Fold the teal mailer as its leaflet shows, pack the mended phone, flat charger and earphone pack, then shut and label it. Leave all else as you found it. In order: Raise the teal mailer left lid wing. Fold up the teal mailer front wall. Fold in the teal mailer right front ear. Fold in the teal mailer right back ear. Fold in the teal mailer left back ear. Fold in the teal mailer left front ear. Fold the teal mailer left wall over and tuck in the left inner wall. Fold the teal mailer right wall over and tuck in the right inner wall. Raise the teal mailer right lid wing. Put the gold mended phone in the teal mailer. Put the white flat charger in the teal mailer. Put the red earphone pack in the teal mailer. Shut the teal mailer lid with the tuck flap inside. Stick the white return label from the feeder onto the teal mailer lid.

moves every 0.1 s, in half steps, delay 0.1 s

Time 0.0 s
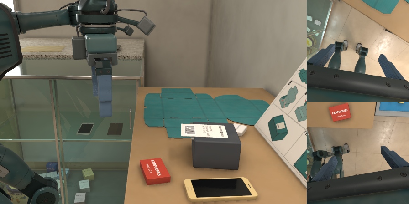C519 R473547378499600500526501404110e407483345 L461559483500600499526499403110e427514550

hold
R500494500 L500494500
R500480500e500482500 L500480500e500482500
R500464500e500464500 L500464500e500464500
R500458500e500456500 L500458500e500456500
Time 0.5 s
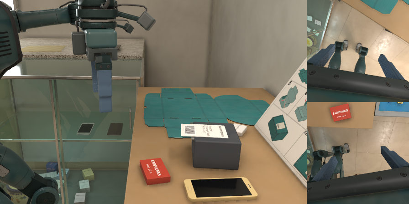C519 R473544378499600500527501404110e407481346 L461555483500600499526499403110e427513550

R500462500e500460500 L500464500e500460500
R500474500e502470500 L500474500e500472500
hold
hold
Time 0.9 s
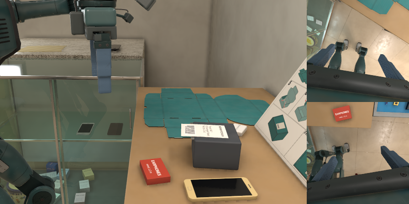C519 R473537378499600500526500404110e407473346 L460548483500600499526499403110e427504550

hold
hold
hold
B501501499
B508504496
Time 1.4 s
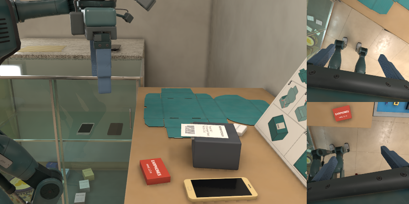C519 R473537378499600500526500404110e407473346 L460548483500600499526499403110e427504550

B520508491
B532513486
B542517481
B550520477
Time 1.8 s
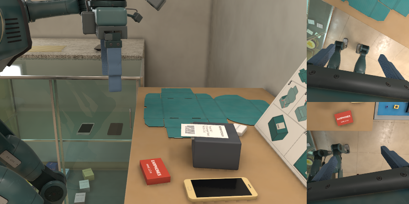C519 R479537381500600500523501403110e410473350 L470548486500600500523499403110e436504554

B555522475
B557523475
B556523475
B551521476
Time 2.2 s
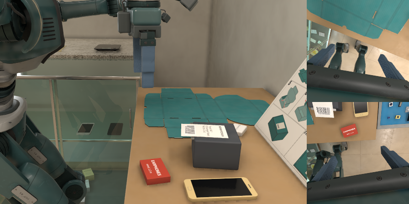C519 R496537389499600500515500401110e426473364 L496548494500600499514499401110e470504565

B544518480
B535514484
B524510489
B511505494
